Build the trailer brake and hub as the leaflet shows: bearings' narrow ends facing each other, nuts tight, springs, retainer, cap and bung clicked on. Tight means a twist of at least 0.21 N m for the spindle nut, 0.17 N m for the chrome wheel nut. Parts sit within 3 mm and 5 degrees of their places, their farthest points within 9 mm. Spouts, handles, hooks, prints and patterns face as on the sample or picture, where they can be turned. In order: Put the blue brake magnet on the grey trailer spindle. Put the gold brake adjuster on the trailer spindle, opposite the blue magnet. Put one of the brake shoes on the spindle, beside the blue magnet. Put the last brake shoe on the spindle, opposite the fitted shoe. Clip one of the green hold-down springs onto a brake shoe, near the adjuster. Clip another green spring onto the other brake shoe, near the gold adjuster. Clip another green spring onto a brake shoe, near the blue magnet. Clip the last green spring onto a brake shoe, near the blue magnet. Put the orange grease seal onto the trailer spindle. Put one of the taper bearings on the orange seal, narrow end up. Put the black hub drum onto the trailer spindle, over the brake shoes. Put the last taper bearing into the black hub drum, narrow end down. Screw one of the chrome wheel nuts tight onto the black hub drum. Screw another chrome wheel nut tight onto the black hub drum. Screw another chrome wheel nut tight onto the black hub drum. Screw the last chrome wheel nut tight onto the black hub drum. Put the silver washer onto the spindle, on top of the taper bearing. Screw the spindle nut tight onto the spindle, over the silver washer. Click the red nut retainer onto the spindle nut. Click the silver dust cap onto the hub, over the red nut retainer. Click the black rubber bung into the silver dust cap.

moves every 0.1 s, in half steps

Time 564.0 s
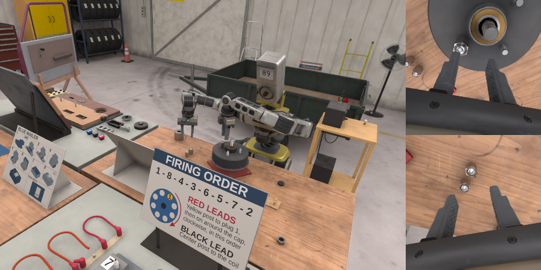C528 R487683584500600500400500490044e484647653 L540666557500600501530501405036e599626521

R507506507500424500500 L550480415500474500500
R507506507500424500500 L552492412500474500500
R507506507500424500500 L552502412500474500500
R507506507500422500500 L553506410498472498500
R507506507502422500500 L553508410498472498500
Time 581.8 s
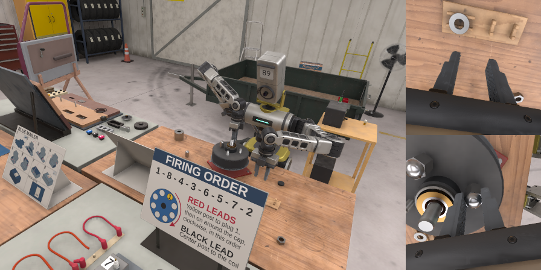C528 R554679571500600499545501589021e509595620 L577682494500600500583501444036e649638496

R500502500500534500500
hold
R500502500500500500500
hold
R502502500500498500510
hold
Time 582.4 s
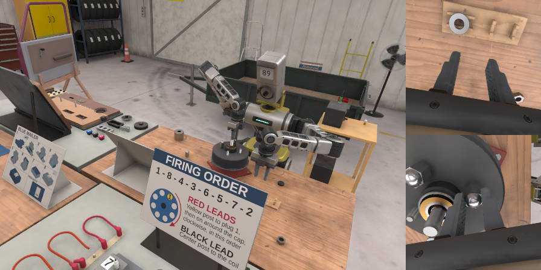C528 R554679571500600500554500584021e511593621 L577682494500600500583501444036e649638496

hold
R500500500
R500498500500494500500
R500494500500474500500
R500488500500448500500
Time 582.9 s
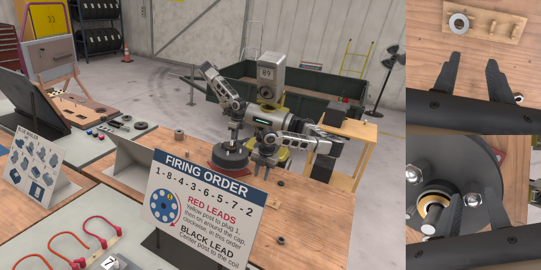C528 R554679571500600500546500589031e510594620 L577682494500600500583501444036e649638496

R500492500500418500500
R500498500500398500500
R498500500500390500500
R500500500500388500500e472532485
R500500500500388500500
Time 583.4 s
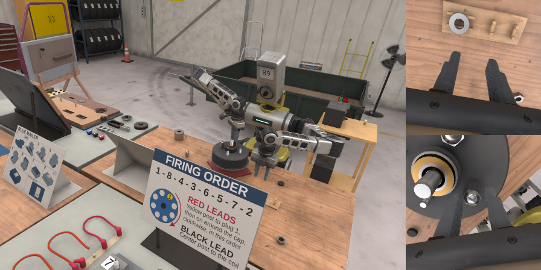C528 R554677571501600500456500590031e501603617 L577682494500600500583500444036e649638496

R500500498500388500500
R500500500500388500500
R500500500498388500500e482530485
R500500500498388500500
R500500500500390500500
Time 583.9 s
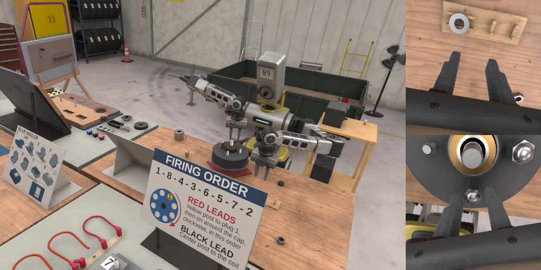C528 R554677571501600500400501505031e495612612 L577682494500600500583501444036e649638496

R500500500500390500500
R500500500500388500500e489528484
R500500500500388500500
R500500500500388500500
R500502500500388500500e493528484
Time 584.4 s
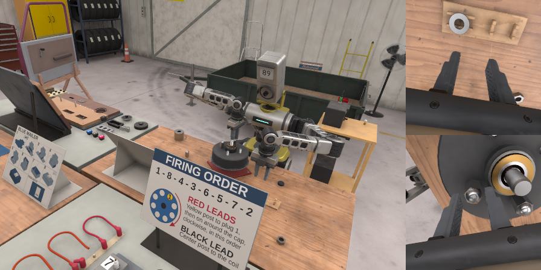C528 R554677571501600501447501415031e491621607 L577682494500600500583501444036e649638496

R500502500500388500500
R500500500500388500500
R500500500500388500500e495526485
R500500500500388500500
R500500500500388500500
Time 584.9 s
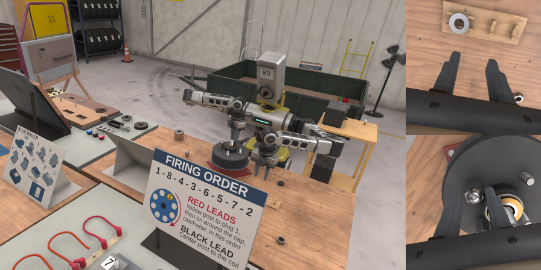C528 R554677571500600501549500413031e489629603 L577682494500600500583501444036e649638496

R500502500500388500500e496526487
R500504500500392502500
R500506500500406502500
R500506500500428500500
R500504500500456500500
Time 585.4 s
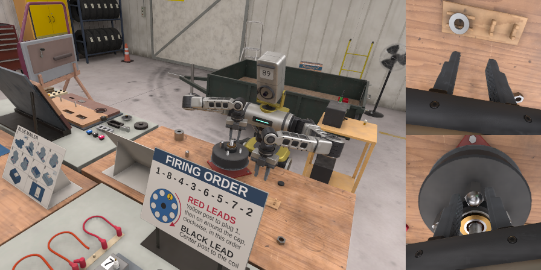C528 R554678571500600500599500486031e489636599 L577682494500600500583501444036e649638496

R500502500500478500468
hold
hold
hold
R498500500500504500500
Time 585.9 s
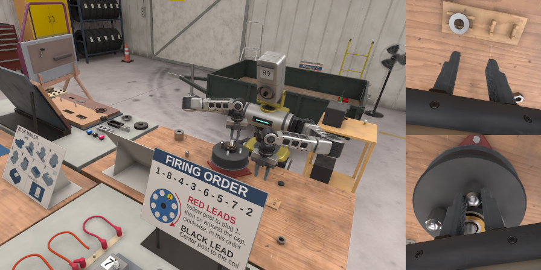C528 R554679571500600500600500496021e489637599 L577682494500600500583501444036e649638496

R498500500500526500500
R498502500500556500500e500482510
R498502500500586500500
R498502500500606500500
R498502500500614500500e501470516
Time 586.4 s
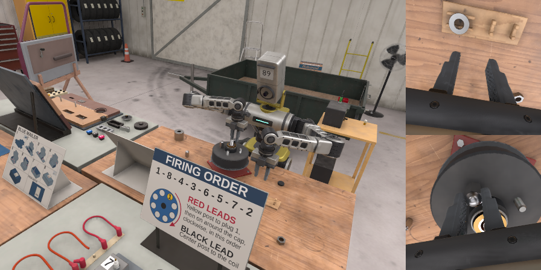C528 R554679571500600500574501432021e489633600 L577682494500600500583501444036e649638496

R498502502500618500500
R498502502500618500500
R498502502500616500500e505470519
R498502500500618500500
R498502502500618500500
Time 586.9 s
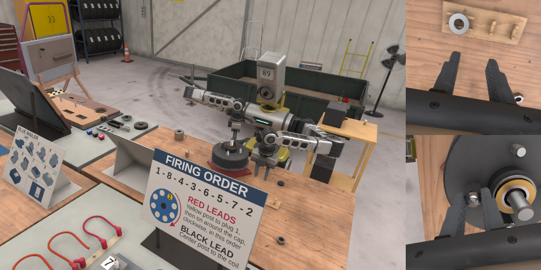C528 R554679571500600501473501404021e490625605 L577682494500600500583501444036e649639496

R498502502500618500500e507468519
R500502502500618500500
R500502502500618500500
R500502502500616500500e513468519
R500502502500616500500
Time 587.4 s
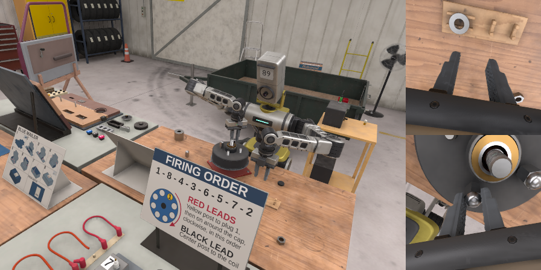C528 R554679571501600500402501480021e493616609 L577682494500600501583501444036e649638496

R500502502500618500500
R502502502500618500500e517464517
R502502502500616500500
R502502502500616500500
R502502502500618500500e525462517
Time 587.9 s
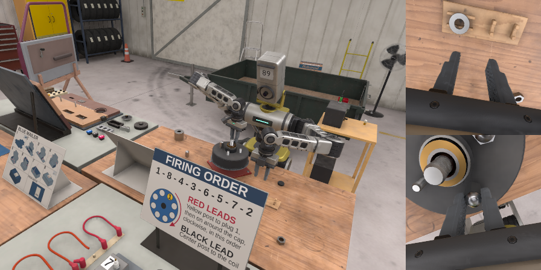C528 R554679571501600500439501579021e497608614 L577682494500600500583500444036e649638496

R502502502500616500500
R502502502500616500500
R502502500500616500500e538460517
R502502500500612500500
R502502500500592500500
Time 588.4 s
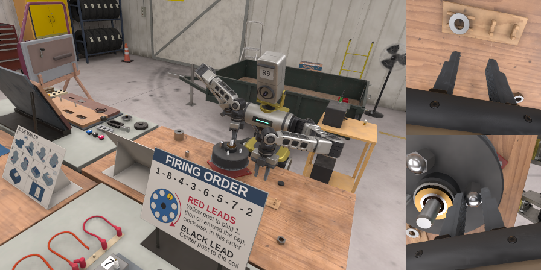C528 R554679571500600499539501592021e506597619 L577682494500600500583500444036e649638496

R502502500500566500500
R502502500500536500500
hold
hold
R502502500500500500510
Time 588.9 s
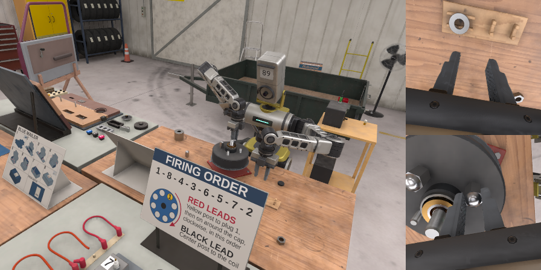C528 R554679571500600499559501580024e509594620 L577682494500600500583500444036e649638496

hold
R500500500500494500500
R500494500500472500500
R500490500500446500500
R500492500500418500500
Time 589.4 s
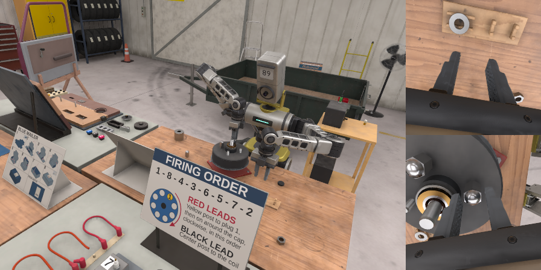C528 R554678571500600499534500594031e507596620 L577682494500600500583501444036e649638496

R500498500500396500500
R498500498500388500500
R498500498500388500500e475532483
R500500500500388500500
R502500500500386500500
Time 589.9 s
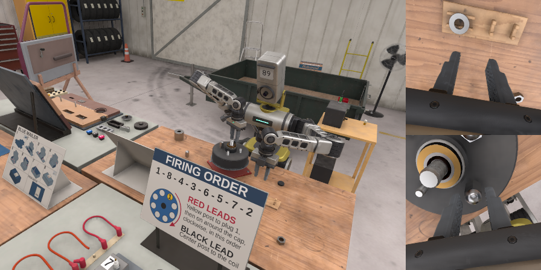C528 R554678571501600500434500575031e499606615 L577682494500600500583501444036e649638496

R500500500500386500500
R500500500500388500500e482530485
R500500500500388500500
R500500500500386500500
R500502500500386500500e484530485
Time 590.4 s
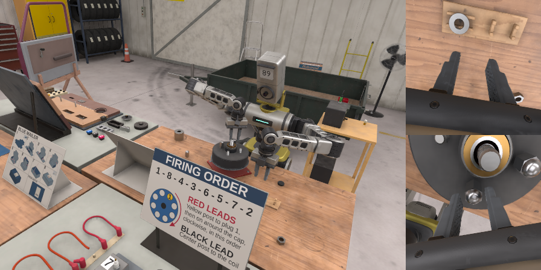C528 R554678571501600501403501477031e493616610 L577682494500600500583501444036e649638496

R500504500500390500500
R500506500500406500500
R500506500500426500500
R500504500500454500500
R500502502500478500468
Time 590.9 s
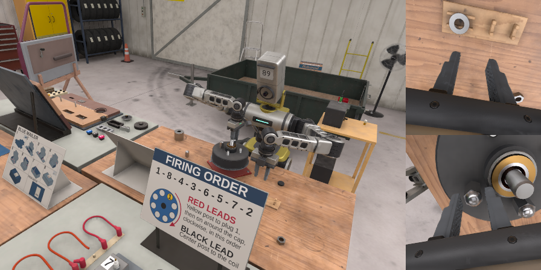C528 R554679571500600501440501420031e491622606 L577682494500600500583501444036e649638496

hold
hold
hold
R500500500500504500500
R500502500500526500500e503488507
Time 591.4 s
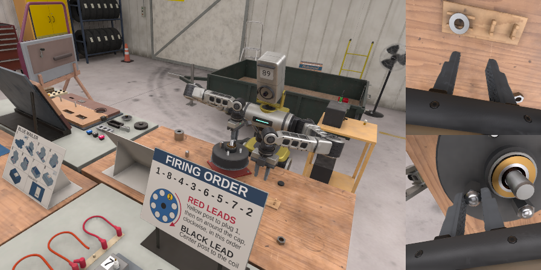C528 R554679571500600501438501422021e491622606 L577682494500600500583501444036e649638496

R500502500500554500500
R500502500500582500500
R500502500500604500500e507472518
R498502502500612500500
R498502502500612500500
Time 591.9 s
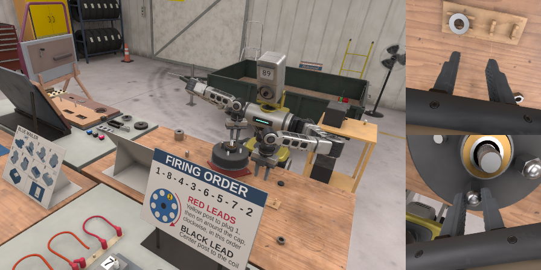C528 R554679571501600500400501498021e493616610 L577682494500600500583501444036e649638496

R498502502500612500500e515468519
R498502502500614500500
R496502501500614500500
R496502501500608500500e519468518
R496502501500588502500
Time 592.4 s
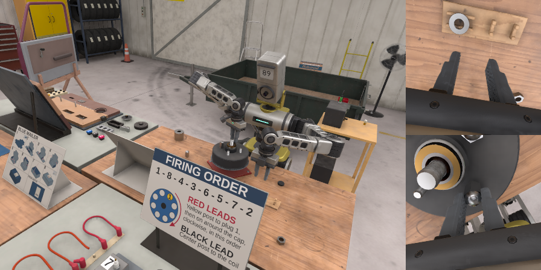C528 R554679571501600500447501585021e498607615 L577682494500600500583501444036e649638496

R496502501500564502500
R496502501500536500500
hold
hold
R496502501502502502514
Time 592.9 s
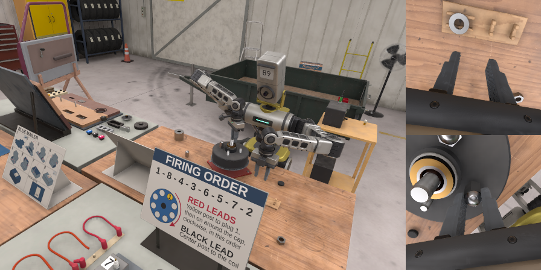C528 R554679571501600499467501594022e499605616 L577682494500600500583501444036e649638496

hold
hold
hold
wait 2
R500484500
R498466500500498500500
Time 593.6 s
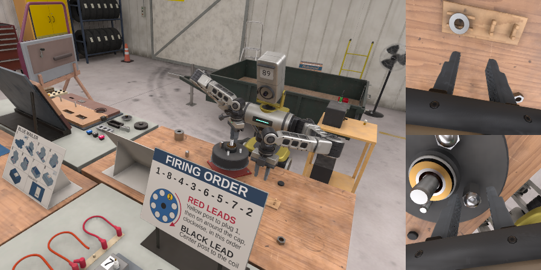C528 R553678572500600500468500595035e500604616 L577682494500600500583501444036e649638496

R491452496500494500500
R475448493500484500500
R443460488500462500500
R412478482500440500500
R394496479500430500500e460556531
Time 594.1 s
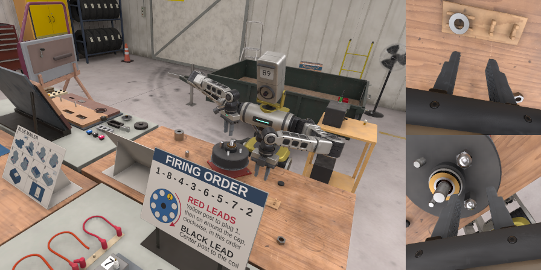C528 R541667569501600500443500582035e493611624 L577682494500600500583501444036e649638496

R392508477500426500500
R392514477500426502500
R392520477500428502509
R394522479500428502500
R392522477500426502500
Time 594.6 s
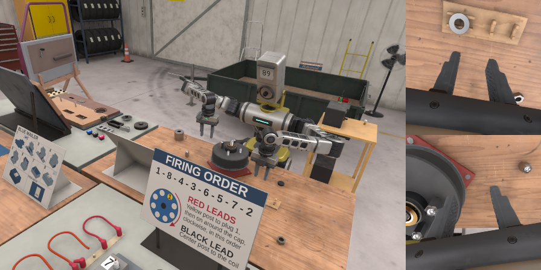C528 R511671563501600500404501527044e485625630 L577682494500600500583501444036e649638496

R392520477500426502500e489528504
R392522477500428502500e492522499
R394522477498428502500e494520491
R393522475498426502500e495518485
R393524475500426502500e496514475
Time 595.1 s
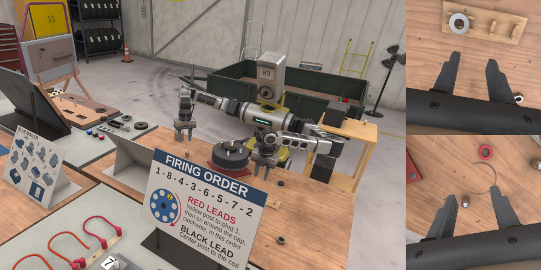C528 R482676557501600500409501459044e483632628 L577682494500600500583501444036e649638496

R395528475500428502500
R397534475500430502500
R400542478498432502500
R410554478498438502500
R422564480500448502500
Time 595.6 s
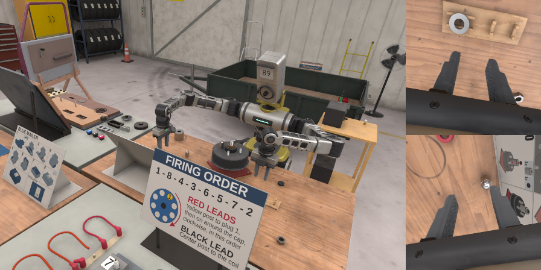C528 R455687552501600500452501413044e482638618 L577682494500600500583500444036e649638496

R450564485500464502500
R475556491500482502500
R491536494
R499518496498498502500
R500506498
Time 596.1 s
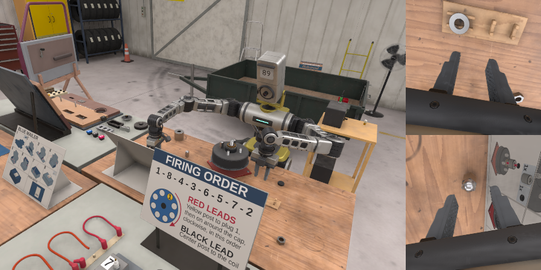C528 R447699550501600500467500405044e483643613 L577682494500600500583501444036e649638496

hold
hold
R502504500500508500500
R502508502500518500500
R503512505500532500500
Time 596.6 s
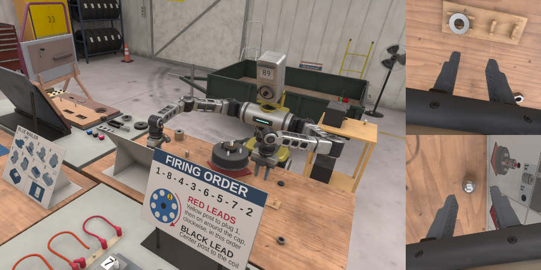C528 R448700550500600500462500408044e482644613 L577682494500600500583501444036e649638496

R503518507500544500500
R503528507500544500500
R503536505500536500500
R502534502500520500500
R500528500500506500500
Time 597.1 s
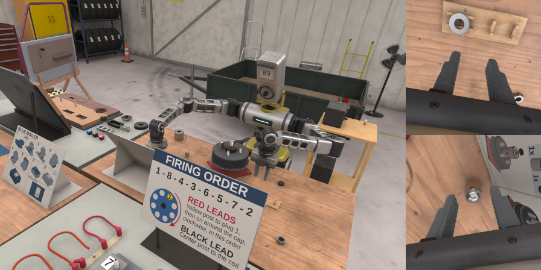C528 R448708551500600500433500426044e482646615 L577682494500600500583501444036e649638496

R500516500
R500506500
hold
hold
R500498500500500500460
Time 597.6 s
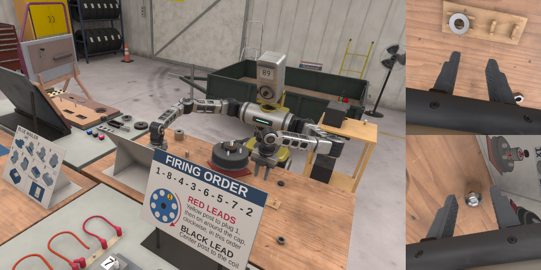C528 R448710551500600500433500426043e482647615 L577682494500600500583501444036e649638496

R500498500500500500460
R500500500500500500471
hold
R500498500e501490496
R500484500e502486500
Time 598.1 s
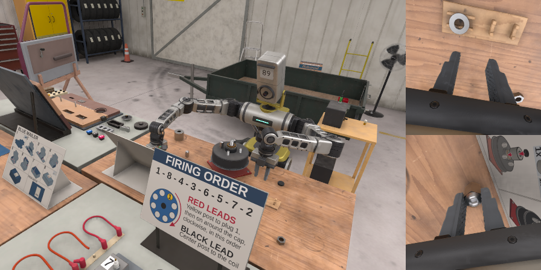C528 R448709551500600500433500426021e482646615 L577682494500600500583500444036e649638496

R504466499500498500500
R520448500500486500500
R539434497500470500500
R563434497500452500500 L500500500
R582442496500438500500
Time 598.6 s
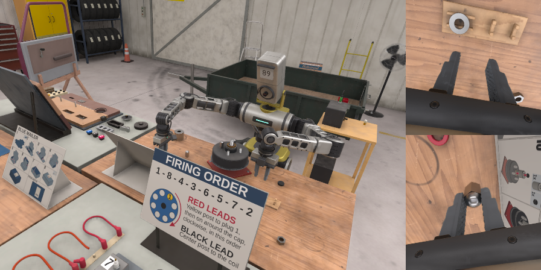C528 R459694551500600500457500410021e482641619 L577682494500600500583501444036e649638496

R592448496500432500500
R596454495502430498500
R599458493502428498500
R599462493500426498500e505480495
R599462493500424498500e508474491
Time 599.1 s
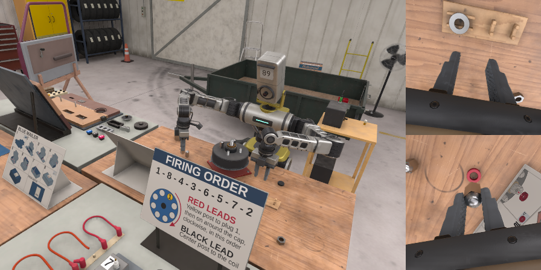C528 R486682549500600500524500403021e483635621 L577682494500600500583500444036e649638496

R600464496500424498500
R600464496500426500500
R601464494500428500500
R599464493500426498500
R598464495502426498500
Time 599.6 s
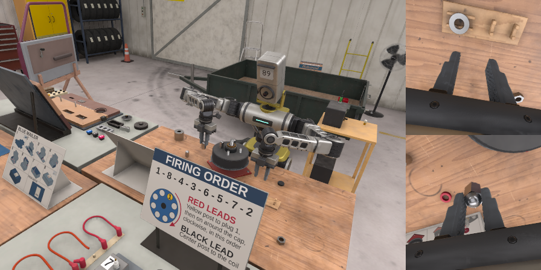C528 R514672548500600500582500443021e485630614 L577682494500600500583500444036e649638496

R598466495500426500500e522472455
R601470494500426500500e525472454
R598476495500428498500e528480448
R590486496500432498500e530486448
R570502496500446500500
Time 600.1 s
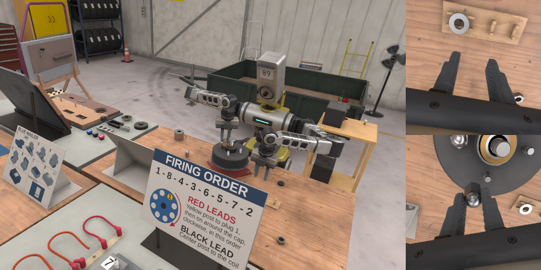C528 R540666546500600500600500508021e492624601 L577682494500600500583500444036e649638496

R547514496500464500500
R523516498500484498500
R506512499500496500500
R500506500500500500500
hold
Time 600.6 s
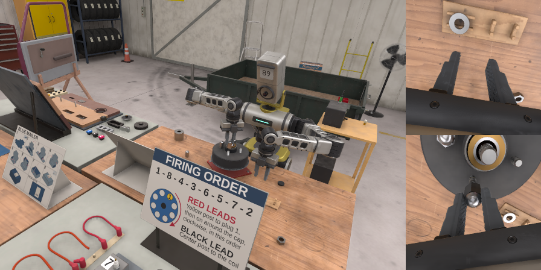C528 R544669546500600501598500519021e494625597 L577682494500600500583501444036e649638496

hold
R498500500500494500500
R498502500500486500500
R498506500500478500500
R500508500500470500500
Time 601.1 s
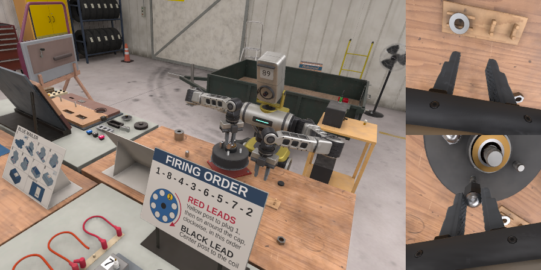C528 R544670546500600501595500532021e494626596 L577682494500600500583501444036e649638496

R500508500500464500500
R498508500500464500500
R498508500500468500500
R500508502500476500500
R500510502500486500500e497500504
